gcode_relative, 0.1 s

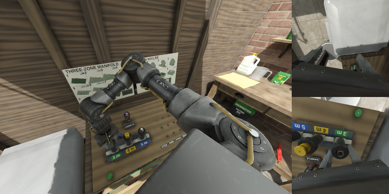R 443 -77 133, 0 -1 -100, -11 99 -1, 47. L 441 355 346, 0 0 -100, 80 -60 0, 110. Base. Camera 115 -55 694, 58 -51 -64, -66 -75 0

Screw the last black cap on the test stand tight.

T1 G91 G1 X0.0 Y0.0 Z0.0 A0.0 B0.0 C-11.6 S41.3
